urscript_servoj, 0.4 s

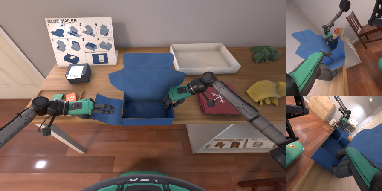R joints 31 38 -37 83 91 -73 -79, 448 -138 48, 2 17 -99, -6 98 17, 4, tips 16 39 123, 22 59 124, 6 59 122, -11 45 58, -22 42 51. L joints -1 52 -15 98 110 -59 -85, 382 210 57, 11 -38 -92, -20 90 -40, 68, tips 15 -41 124, 23 -122 116, 4 -126 121, -10 -41 65, -21 -39 59. Torso joints 316. Base. Head 0 49. Camera 98 1 586, 62 0 -79, 0 -100 0
servoj([0.5425, 0.6598, -0.6500, 1.4520, 1.5836, -1.2684, -1.3712]) # right
rq_move(244) # right
set_thumb([0.016, 0.039, 0.123]) # right
set_index([0.022, 0.059, 0.124]) # right
set_middle([0.006, 0.059, 0.122]) # right
set_ring([-0.011, 0.045, 0.058]) # right
set_little([-0.022, 0.042, 0.051]) # right
servoj([-0.0114, 0.9067, -0.2568, 1.7171, 1.9212, -1.0301, -1.4856]) # left
rq_move(74) # left
set_thumb([0.015, -0.041, 0.124]) # left
set_index([0.023, -0.122, 0.116]) # left
set_middle([0.004, -0.126, 0.121]) # left
set_ring([-0.010, -0.041, 0.065]) # left
set_little([-0.021, -0.039, 0.059]) # left
set_torso([0.316])
set_base([0.000, 0.000, 0.0000])
set_head([-0.0001, 0.8515])

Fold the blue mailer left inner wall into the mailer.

servoj([0.5440, 0.6349, -0.6636, 1.3907, 1.5868, -1.2779, -1.3864]) # right
rq_move(255) # right
set_thumb([0.019, 0.067, 0.109]) # right
set_index([0.022, 0.051, 0.120]) # right
set_middle([0.006, 0.052, 0.119]) # right
set_ring([-0.011, 0.044, 0.057]) # right
servoj([0.1489, 0.9374, -0.3557, 1.8496, 1.8023, -1.0751, -1.2446]) # left
rq_move(116) # left
set_thumb([0.017, -0.052, 0.120]) # left
set_index([0.023, -0.123, 0.115]) # left
set_ring([-0.010, -0.041, 0.066]) # left
set_little([-0.021, -0.039, 0.060]) # left
set_torso([0.315])
set_base([0.000, 0.000, 0.0003])
set_head([-0.0015, 0.8492])
